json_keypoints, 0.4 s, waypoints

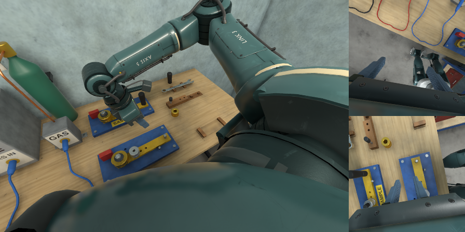R 385 -160 133, -6 -33 -94, -98 18 0, 34. L 259 327 326, 0 0 -100, 0 -100 0, 110. Base. Head -41 50. Camera 87 -50 511, 49 -42 -77, -66 -76 0
{"right": {"points": [392.1, -120.5, 245.9, 411.5, -164.5, 132.7, 358.5, -154.9, 132.6]}, "left": {"points": [258.8, 326.9, 445.6, 259.1, 261.7, 325.7, 258.8, 391.7, 325.5]}, "base": [0.0, 0.0, 0.000], "head": [-0.715, 0.873]}

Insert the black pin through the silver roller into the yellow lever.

{"right": {"points": [449.2, -291.7, 226.0, 473.9, -308.9, 106.7, 420.9, -299.2, 106.5]}, "left": {"points": [258.8, 326.7, 445.7, 259.1, 261.6, 325.7, 258.9, 391.6, 325.6]}, "base": [0.1, 0.0, 0.000]}
